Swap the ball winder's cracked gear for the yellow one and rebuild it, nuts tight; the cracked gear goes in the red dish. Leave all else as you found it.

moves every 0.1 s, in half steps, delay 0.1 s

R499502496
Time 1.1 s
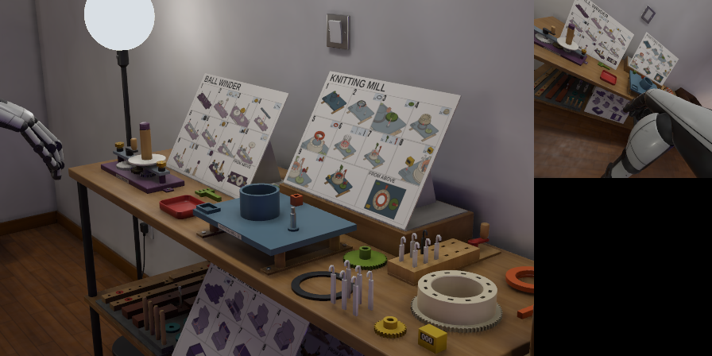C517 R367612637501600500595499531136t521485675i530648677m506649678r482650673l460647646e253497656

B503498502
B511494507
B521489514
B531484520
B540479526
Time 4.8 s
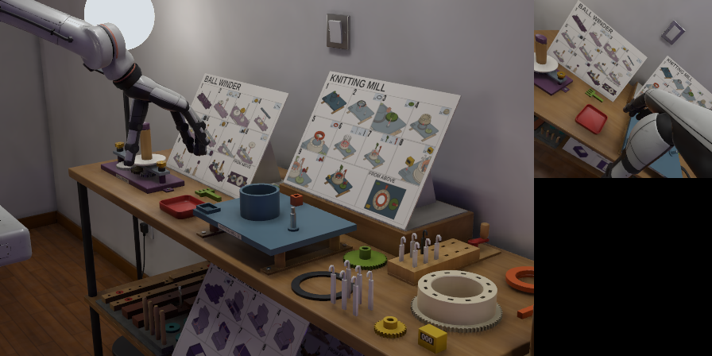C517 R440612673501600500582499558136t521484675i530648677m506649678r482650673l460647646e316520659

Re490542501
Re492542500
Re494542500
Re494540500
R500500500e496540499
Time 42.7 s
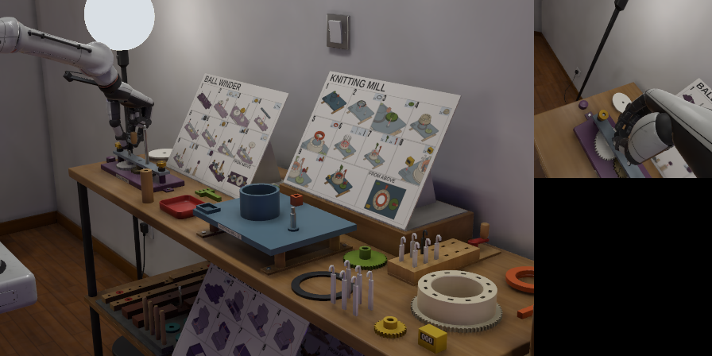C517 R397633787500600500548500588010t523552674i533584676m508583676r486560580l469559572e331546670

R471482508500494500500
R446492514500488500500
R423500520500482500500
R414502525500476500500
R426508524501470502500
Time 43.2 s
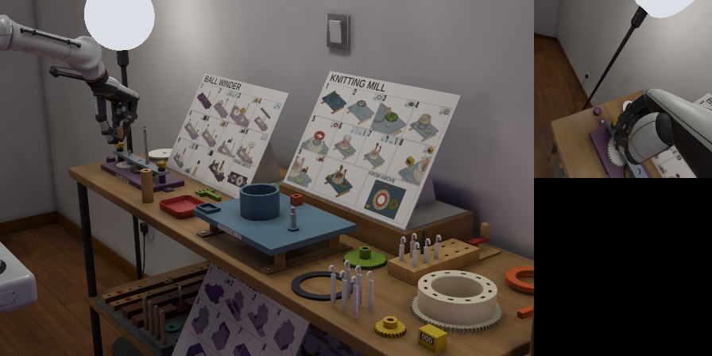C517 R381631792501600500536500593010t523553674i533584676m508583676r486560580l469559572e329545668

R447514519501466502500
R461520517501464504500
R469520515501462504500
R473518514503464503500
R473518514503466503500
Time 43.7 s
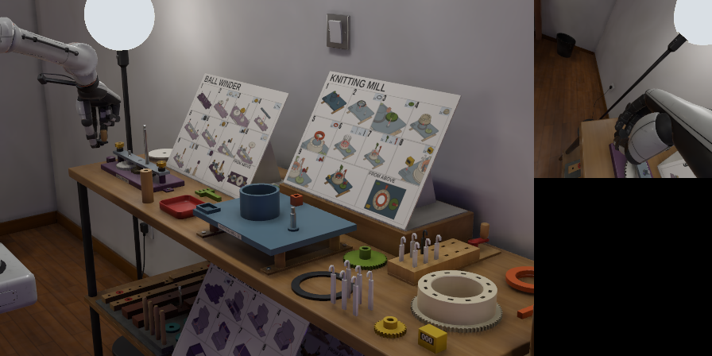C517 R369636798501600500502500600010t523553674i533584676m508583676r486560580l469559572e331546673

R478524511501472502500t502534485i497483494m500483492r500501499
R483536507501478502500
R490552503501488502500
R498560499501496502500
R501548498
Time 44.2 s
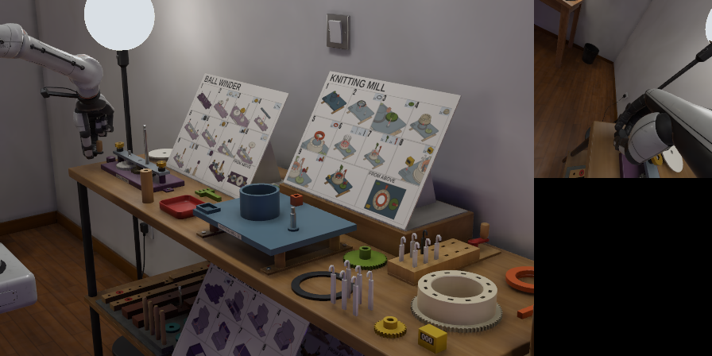C517 R365648800500600499485501599010t522552674i534584677m508583676r486561579l469559572e334548680

R501526498
R499510498
hold
hold
hold
Rt501518494i498492497m500491496
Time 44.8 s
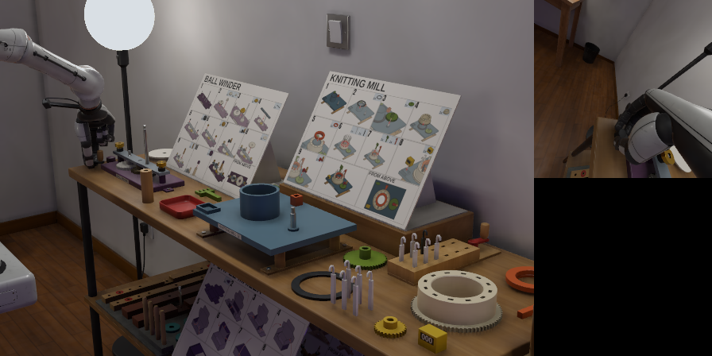C517 R365652800500600500485500599010t522552674i534584677m508583676r486561579l469559572e334548681

Rt500499500i500499500m500499500
Ri500501500m500501500
Rt500499500i500502500m500502500
Rt500500499i500502500m500502500
Rt500499500i500502500m500502500
R501488498t500493500i500507500m500507500r500499502l500499502
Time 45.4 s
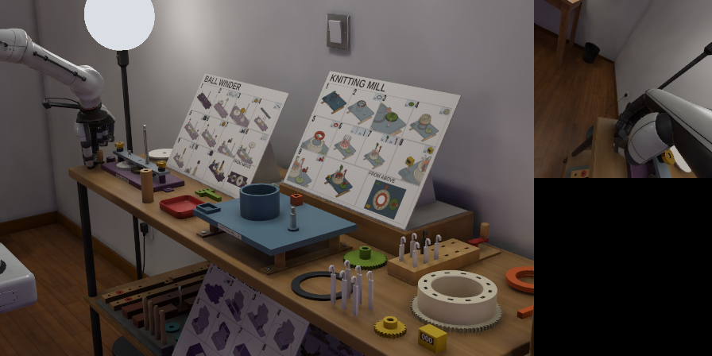C517 R365652800500600500485500599016t522549675i534587677m508586677r486561579l469559572e334548681

R501470498t499489501i500509500m500510500r500498506l500498505
R501442498i500508501m501508501r500498505l500498504
R501416498500502500500t499495501i500503501r500498509l501498507
R508414498500508500500t500498501i500500501r500500506l501500505
R514436498500516500500
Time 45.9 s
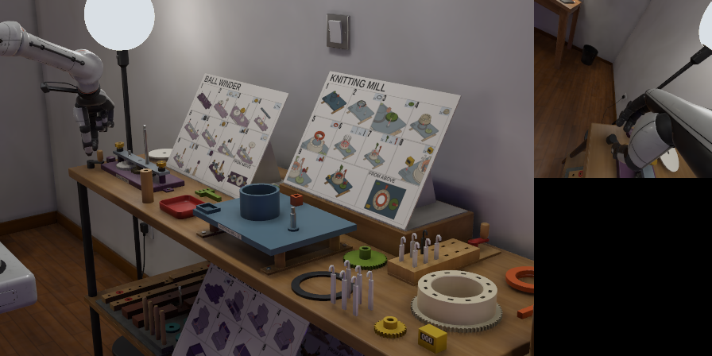C517 R366636800500600500488500599036t521538676i534596678m509595678r486558589l469556580e332547676

R523462500500524500500r500500503l500500502
R531482499500532500500l500500502
R535492498500536500500r500499502
R535496498499538498500r500499502l501499502
R534498501499538498500
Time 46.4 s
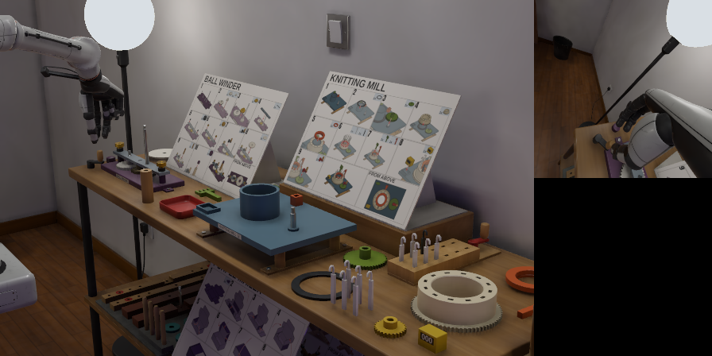C517 R374631800499600500518500598036t521538676i534595678m509595678r486558593l469557583e331546674

R535496500499538498500
R537496500501538498500
R535496498501538496500
R533498499499536496500
R531498499499532498500
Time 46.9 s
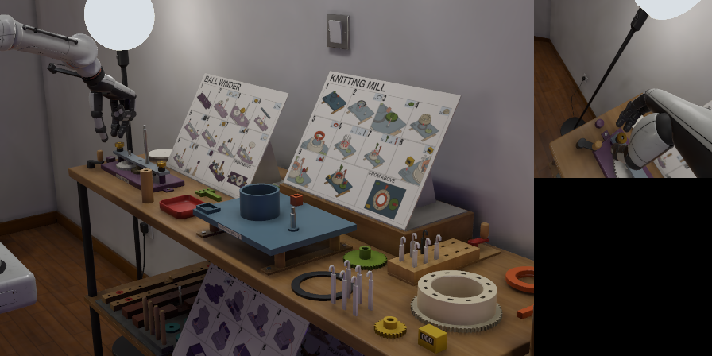C517 R383630800499600501552500586036t521538676i534595678m509595678r486557594l470556584e331547675

R525502499499526498500
R515506500499516498500
R506506498499508498500
hold
hold
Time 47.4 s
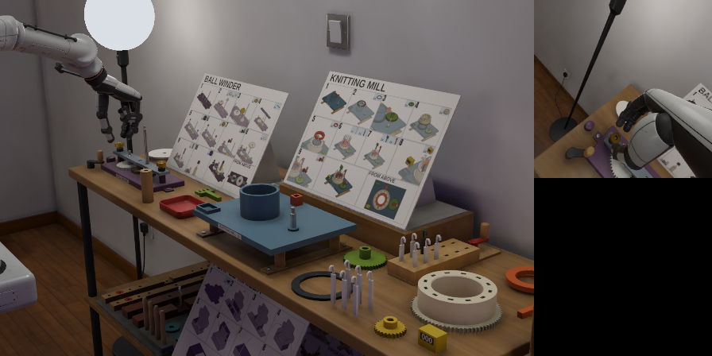C517 R387632801499600500563500577036t521538676i534595678m509595678r486557594l470556584e332547677

hold
R499510498
R502520493
R520524469
R531518449
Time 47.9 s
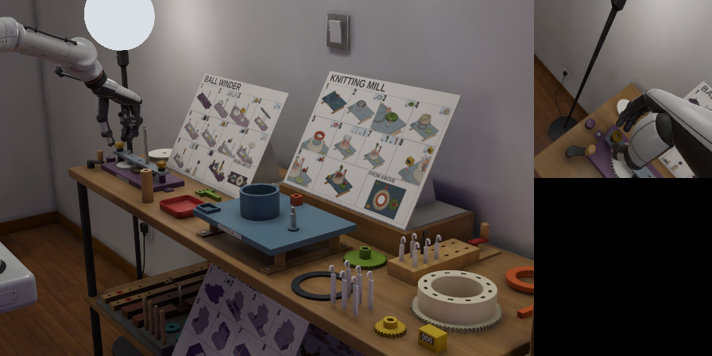C517 R389636798500600500563500578036t521538676i534595678m509595678r486557594l470556584e332547677

R493510469
R446502509
R430498547
R446502564i500488498
R491502555m501493499
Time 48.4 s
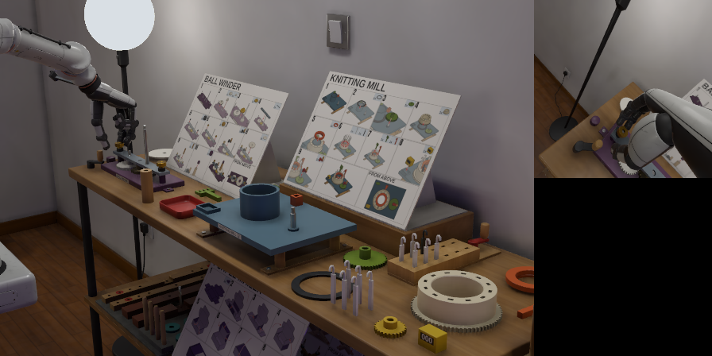C517 R381637803500600500564500577038t521538676i534595678m509599679r486557594l470556584e331547678

R542500530i500499500m500495499
R568498489i500501500m500499500
R566496454
R541496432t494503500
R506498436t493508499
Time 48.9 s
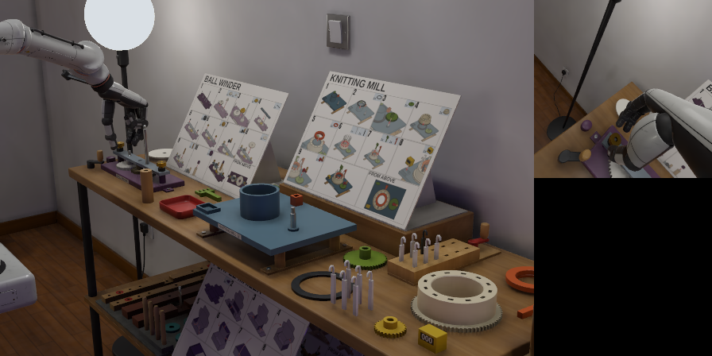C517 R393637798499600500563500577038t522536677i534595678m509595678r486557594l470556584e333547678

R458498469t499502500
R432496509
R432498547
R447502563i500488498
R490502553
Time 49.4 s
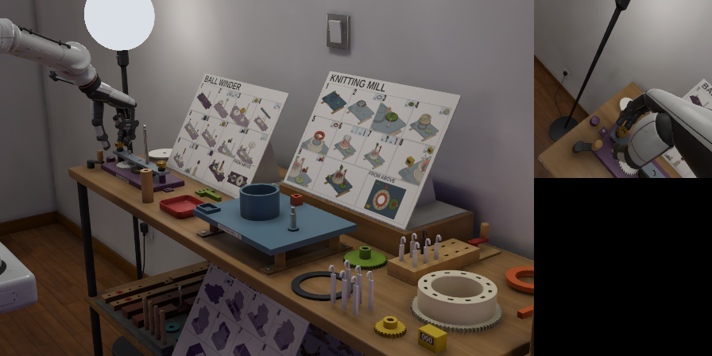C517 R381637803500600501564500577038t521538677i534595678m509599679r486557594l470556584e331547678

R542498530i500499500m500495499
R568496489m500499500
R566498456i500501501
R539498434i500501500m500501500
R506498434t494508498
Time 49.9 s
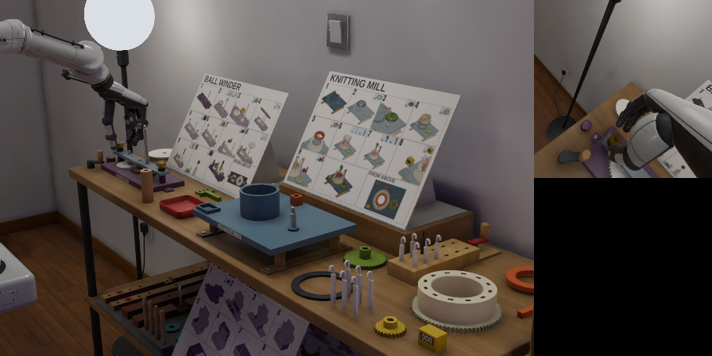C517 R393637799499600500563500577037t522536677i534595678m509595678r486557594l470556584e333547679

R459496466t499502499
R432496509
R432498547t501499500
R447502563i500488499
R491502555i499493499m501493498
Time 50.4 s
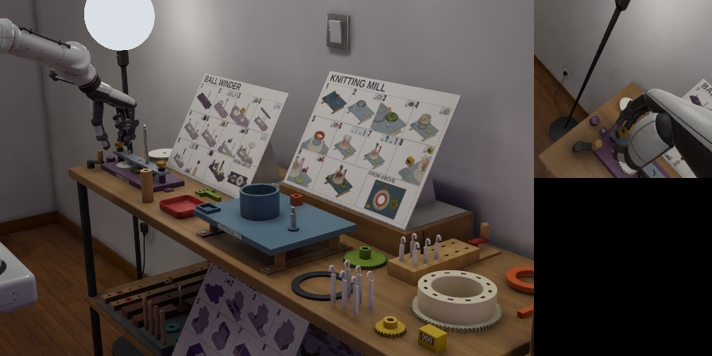C517 R381637803500600501564500577038t521538676i534596678m509599679r486557594l470556584e331547678

R542498530i500499500
R568496489
R566498456
R541498434t495503500i500501500
R506498434t494508499
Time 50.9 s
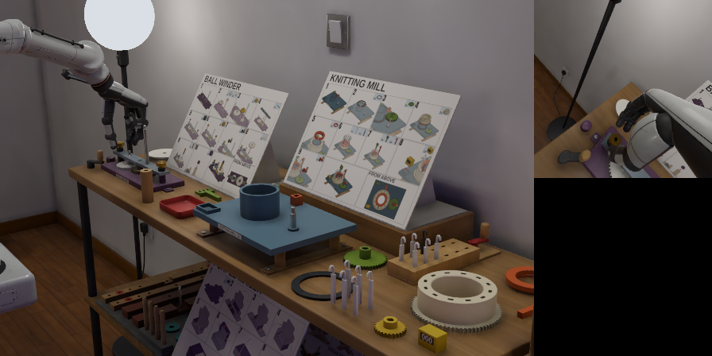C517 R393637799499600500563500577038t522536677i534595678m509595678r486557594l470556584e333547679

R459498466t499503500
R432498509t500501500
R432498547t501500500m500501500
R447500563i500488498
R491502555i499493499m501493499
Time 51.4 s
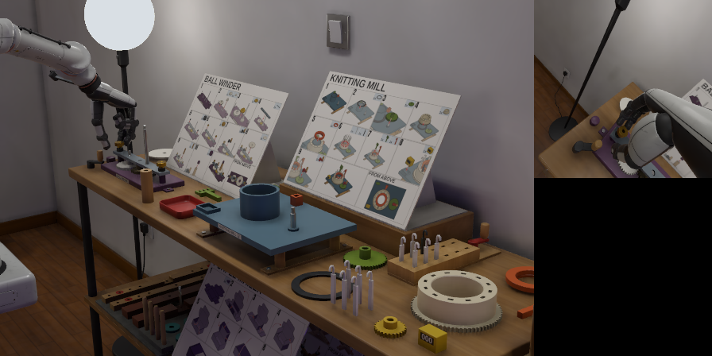C517 R381636803500600501564500577038t521538677i534596678m509599678r486557594l470556584e331547678

R542500530i500499500m500495499
R568498489m500499500
R566496454
R541496434i500501500
R506498434t493508499
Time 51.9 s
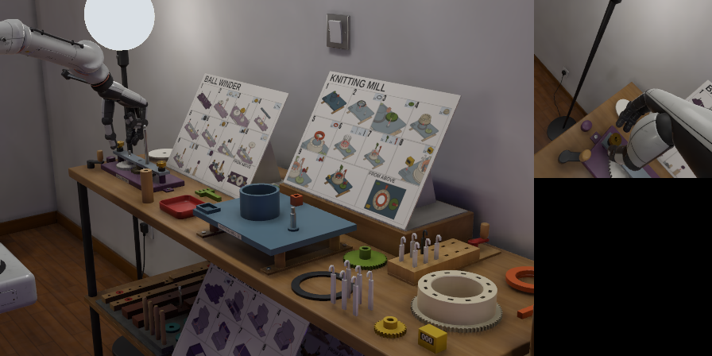C517 R393637799499600500563500577037t522536677i534595678m509595678r486557594l470556584e333547678

R460498468t498502500
R432496511t500501500
R432498547t501499500
R447502563i500489498
R492502552i500494499
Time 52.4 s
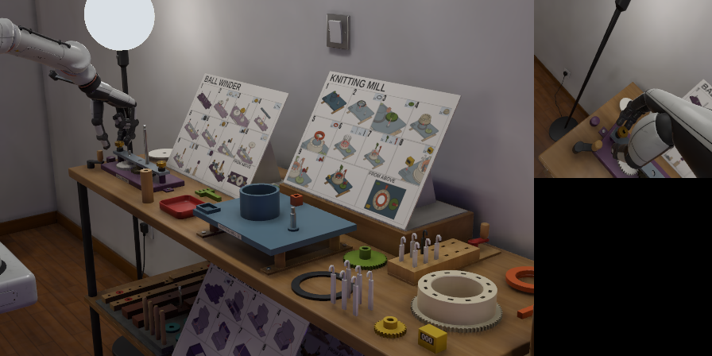C517 R381636803500600501564500577038t521538677i534596678m509598679r486557594l470556584e331547678

R541498528i500499500m500496499
R568496489m500499500
R566498456
R541498434t495503499i500501500
R512498432t494509498
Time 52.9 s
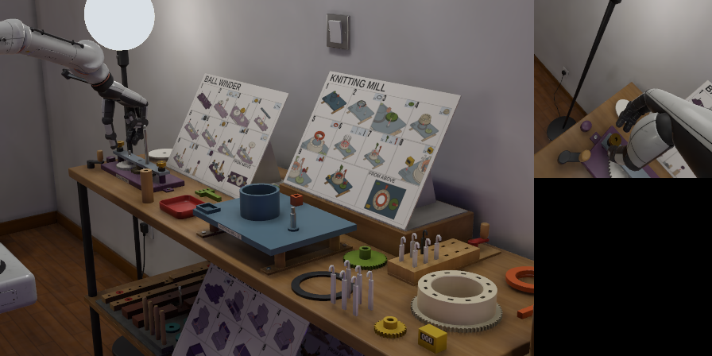C517 R393637799499600500563500577038t522536677i534595678m509595678r486557594l470556584e333547679

R494498456t499503499
R497498482t500501500
hold
hold
R465496510t501499500
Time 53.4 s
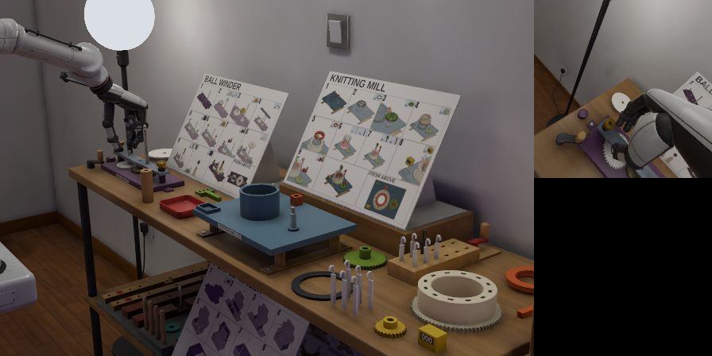C517 R393637793500600501563500577035t521538676i534595678m509595678r486557594l470556584e331546674

R433496526
R430496547i500499500
R447500561i500489498
R492500552
R544498529i500499500
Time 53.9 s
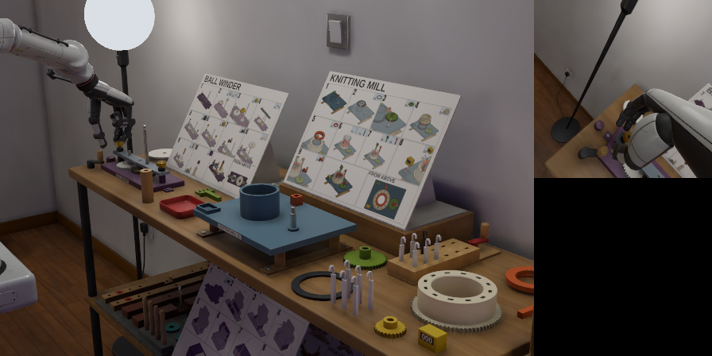C517 R381636805500600500563500577036t522538676i534594677m509595678r486557594l470556584e332548681

R570498490
R566498454
R539498433t494504500
R506498434t493509499
R460498468t498503500
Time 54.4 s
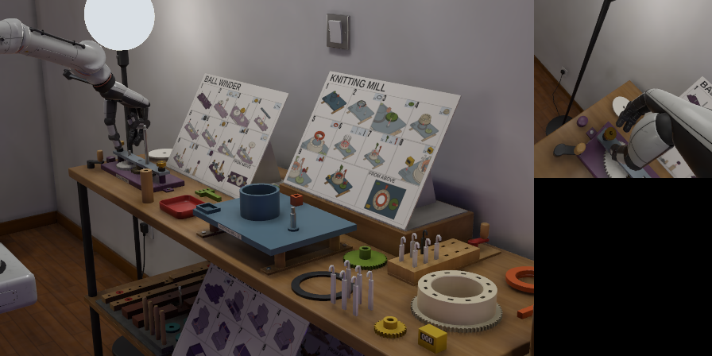C517 R393636795499600501563500577036t521538677i534595678m509595678r486557594l470556584e332547675

R432496509t500501500
R432498545t501499500i500498500
R449502561i500489498
R493502554i499494499
R542500530i500499500m500496499
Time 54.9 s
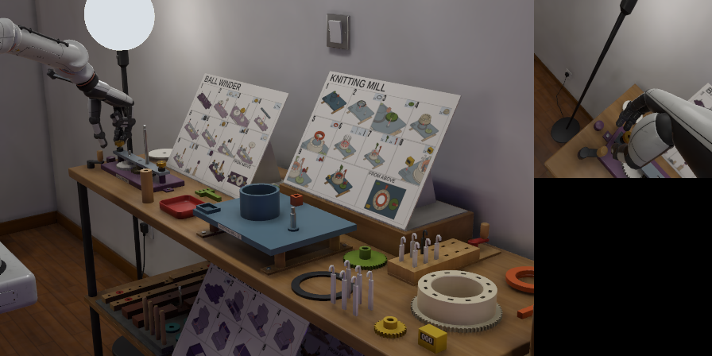C517 R381636805500600500563500577036t521538677i534594678m509595678r486557594l470556584e332548681

R568498491i500501500
R566498454
R541496432
R504498434t495508499
R460498468t499502500
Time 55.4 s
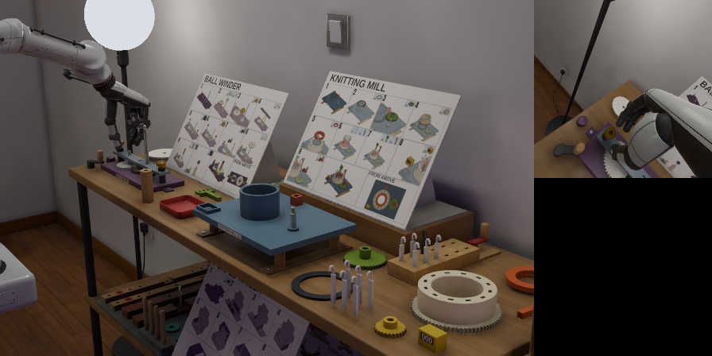C517 R393636795499600501563500577036t521537677i534595678m509595678r486557594l470556584e332547675

R432498509t500501500
R432498547t501500500i500498500m500501500
R448502559i499489499
R497502526i499495499m501493498
R544498485i500499500
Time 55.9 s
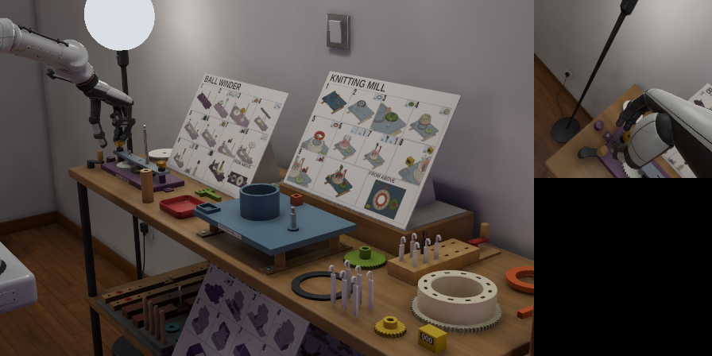C517 R382636803500600500563500577036t521538677i533594678m509596678r486557594l470556584e331547679

R543496477
R516498489i500501500
hold
Rt500503500i500497500m500498500
Rt500505500i500496500m500495500
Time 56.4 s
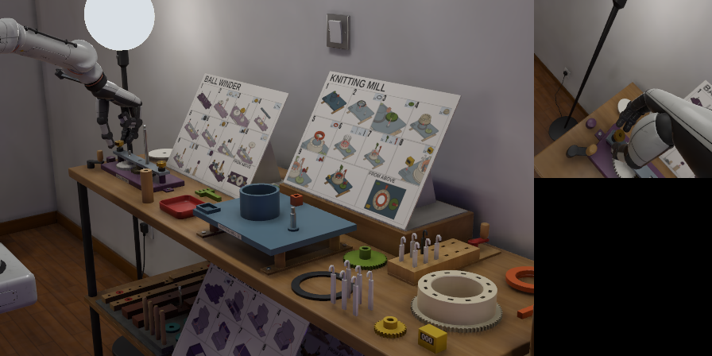C517 R387636801500600500563500578035t521539677i533594678m509594678r486557594l470556584e332547678

Rt500505500i500496500
Rt500505500i500495500m500495500
Rt500504500i500496500m500495500
Rt500504500i500495500m500495500
Rt500499500i500495500m500495500
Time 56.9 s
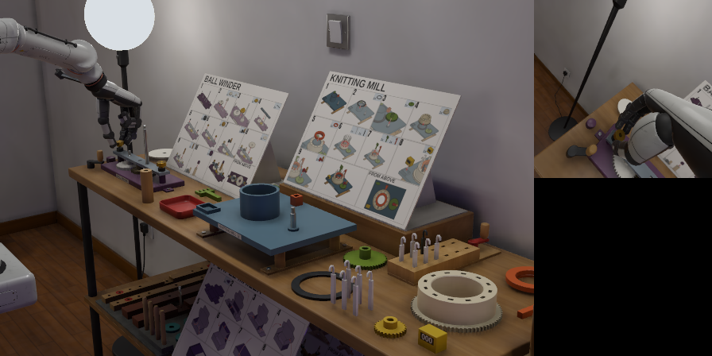C517 R387636801500600500563500577021t521545677i534588678m509587678r486557594l470556584e332547678

Rt500504498i500498499m499499499
Rt501512496i499496498m499496497r500501496l500500497
Rt502520494i499494497m499494496r500500496l501500496
Ri499492498m500493497r500500496l501501496
Rr500500496l501501496
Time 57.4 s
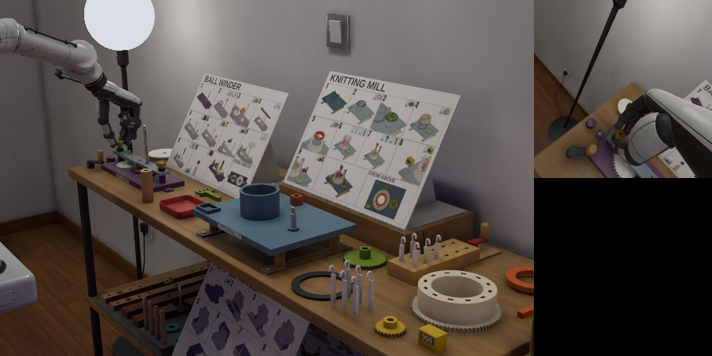C517 R387636801500600500563500577018t522547676i534587678m509586677r486557590l470556581e332547678

Ri498491497m500492497r499500496
Rt501516495r499500496l500501497
Rr500501496l500501497
hold
R501494498r500501496l500501497
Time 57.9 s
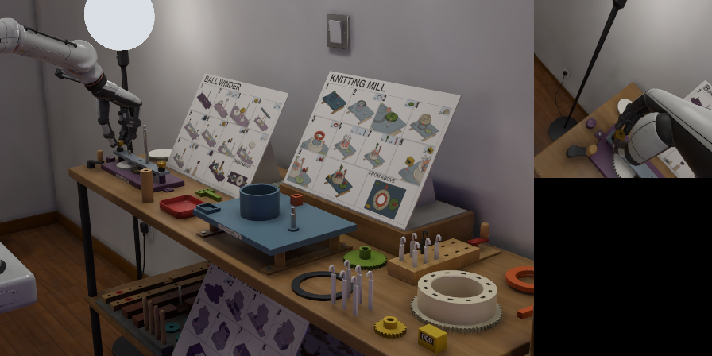C517 R387636801500600500563500577018t522547676i533587678m509586677r486558584l470558576e332547678

R501490498
R499486498r499501497l500501497
R499484496
R498482492
R492482486500496500500r500502499l500501500
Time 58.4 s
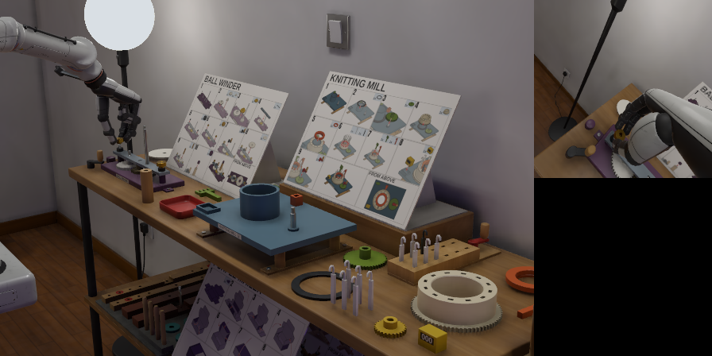C517 R387633800500600500563500577018t522547676i533587678m509586677r486559580l469559572e331547677

R480488466500492500500
R468494447500488500500
R460500434500482500500
R457508431498476501500
R465520445499470502500
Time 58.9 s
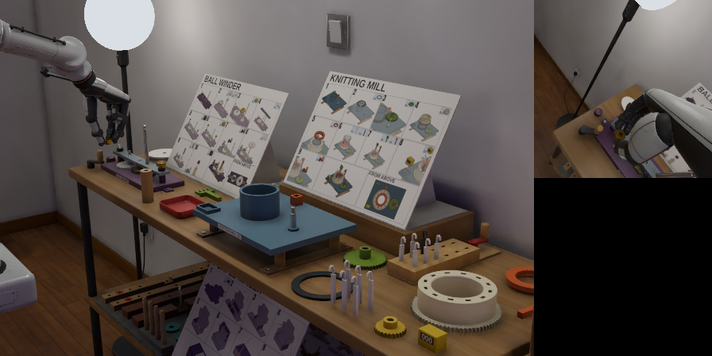C517 R378632787501600500551499586018t522547676i533587678m509586677r486560580l469560572e325545662

R474530462499468502500
R481536476499466502500
R485536484499466502500
R487538485499466502500
R487538485501466502500
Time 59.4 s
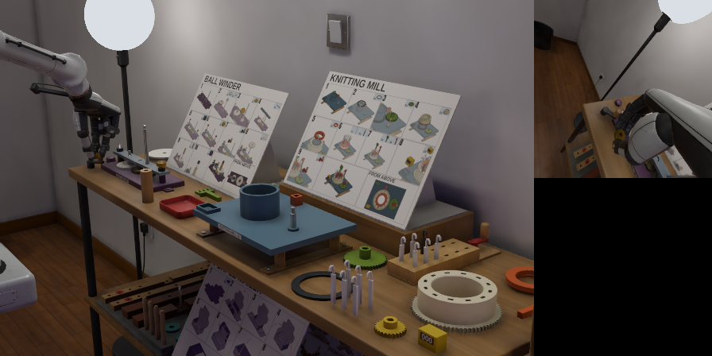C517 R373642780501600499522500598018t522547676i533587678m509586677r486560580l469560572e324545660

R488534487501468502500
R490530488501472502500
R493526490501480502500
R496520495501488502500t500516495m500493497
R497516497
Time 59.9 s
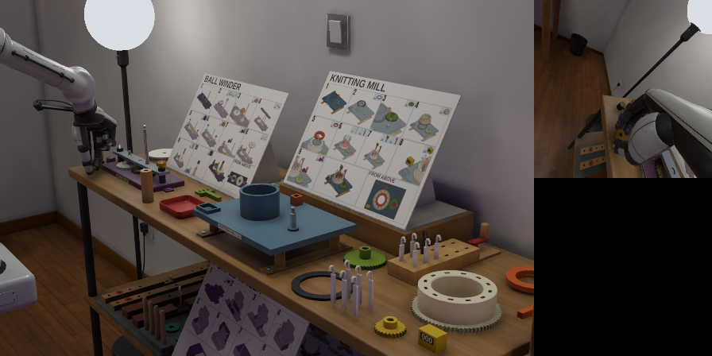C517 R371650777501600500499500600018t522547676i533587677m509586677r486560580l469560572e326545663

R499516498
R501510498
hold
hold
Rt501512497i499494498m500494498
Rt500504499i500498499m500498499
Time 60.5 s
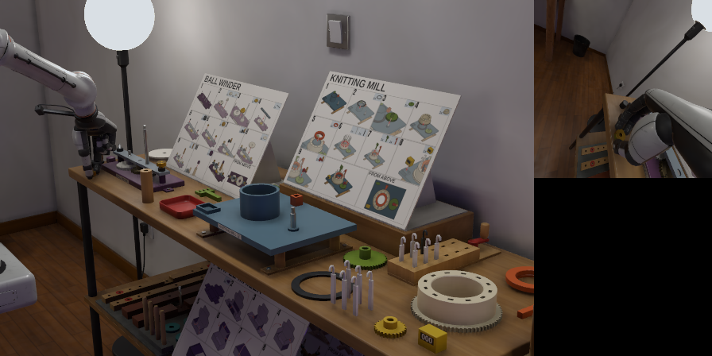C517 R371652777500600500499500600018t521547676i533586677m509586677r486560580l469560572e327545664

Rt500499500i500501500m500501500
Rt500499500i500501500m500501500
Rt500498500i500502500m500502500
Rt500498500i500502500m500502500
Rt500496500i500504500m500503500
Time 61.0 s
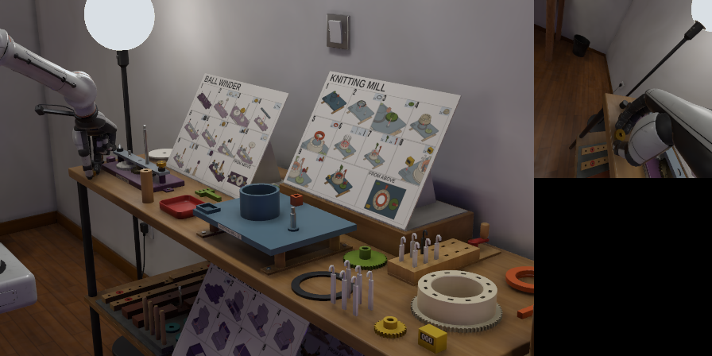C517 R371652777500600500499500600022t521545676i534589677m509589678r486560580l469560572e327545664

hold
Rt500496500i500504500
hold
R499498498t500496500i500505501m500503500r500499502l500499502
R499486498t500496500i500505501m500505500r500496504l500500504
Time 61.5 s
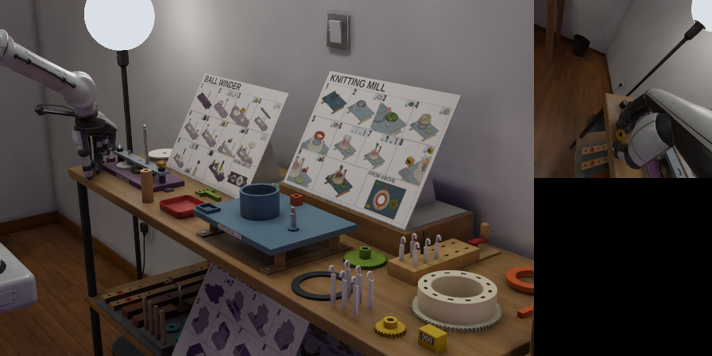C517 R371652777500600500499500600031t521540676i534593677m509592677r486560580l468560573e327545664

R505472494500502500500t500497501i500505501r500498508l501498505
R517468480500508500500i500501500m500502500r500499506l502497508
R531470462500514500500i500499500r500500504
R546470443500520500500i500498500r500500503l500500504
R558466427500526500500r500500503l500500503
